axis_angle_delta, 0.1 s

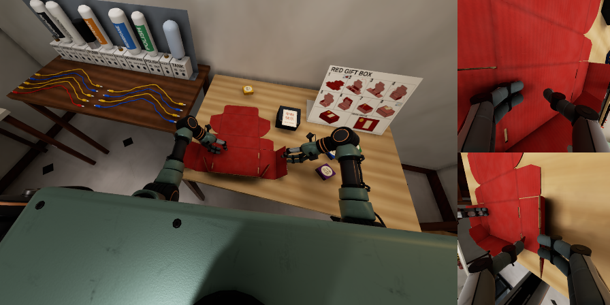R 455 -233 90, 0 60 -80, 1 -80 -60, 20, tips 0 -24 145, 12 13 144, -12 13 144. L 495 89 31, 1 -61 -80, -1 -80 60, 31, tips 0 24 145, 12 -24 147, -12 -24 146. Base. Camera 110 5 739, 46 6 -88, 12 -99 0

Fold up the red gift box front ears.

right position: 0.2 1.6 0.4; rotation: 0.99 0.12 -0.02 3.8; gripper: 2.1; thumb: 0.0 0.0 0.1; index: 0.0 0.2 0.2; middle: 0.0 0.2 0.2
left position: -0.3 0.0 -1.5; rotation: -0.57 0.82 0.02 1.0; gripper: 5.3; thumb: 0.0 0.0 0.1; index: 0.0 -2.0 0.3; middle: 0.0 -2.3 0.3
